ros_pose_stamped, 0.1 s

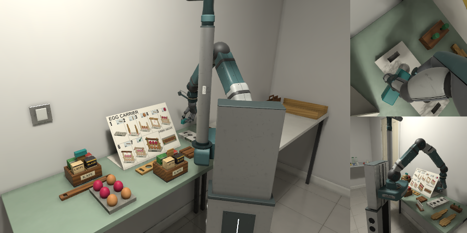R 455 302 142, -50 33 -80, 68 -43 -60, 0, tips 55 47 115, 21 43 118, 5 45 116. Base. Camera -970 131 692, 93 16 -34, 17 -98 0
pose: {position: {x: 0.4545, y: 0.3024, z: 0.1415}, orientation: {x: -0.832, y: -0.456, z: 0.149, w: 0.278}}
gripper: {position: 0.0000}
thumb: {thumb_x: 0.0550, thumb_y: 0.0471, thumb_z: 0.1150}
index: {index_x: 0.0205, index_y: 0.0432, index_z: 0.1181}
middle: {middle_x: 0.0050, middle_y: 0.0447, middle_z: 0.1159}
base: {forward: 0.0000, left: 0.0000, turn_left: 0.000}

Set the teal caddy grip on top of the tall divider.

pose: {position: {x: 0.4090, y: 0.3064, z: 0.1494}, orientation: {x: -0.745, y: -0.586, z: 0.197, w: 0.249}}
thumb: {thumb_x: 0.0501, thumb_y: 0.0518, thumb_z: 0.1145}
index: {index_x: 0.0203, index_y: 0.0406, index_z: 0.1168}
base: {forward: 0.0002, left: 0.0000, turn_left: 0.000}
